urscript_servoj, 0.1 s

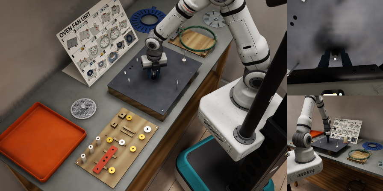R joints -39 27 121 0 32 59, 403 280 83, 0 0 -100, -34 -94 0, 30. Torso joints 493. Base. Camera -401 826 1170, 52 -32 -79, -52 -85 0
servoj([-0.6859, 0.4742, 2.1152, -0.0020, 0.5549, 1.0293])
rq_move(186)
set_torso([0.493])
set_base([0.000, 0.000, 0.0000])

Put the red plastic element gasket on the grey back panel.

servoj([-0.6984, 0.4202, 2.1010, -0.0020, 0.6225, 1.0418])
set_base([0.000, 0.000, 0.0006])
